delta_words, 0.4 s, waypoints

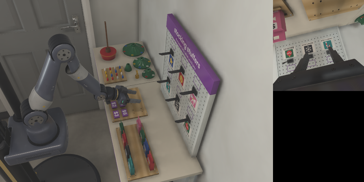R -6 1013 966, 84 46 28, -33 4 94, 65. Base. Camera 1177, 0 71 71, 100 0 0

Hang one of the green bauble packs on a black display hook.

R left 102 down 38 near 113 tipnear 3 cw 4 tipleft 15 B500500500
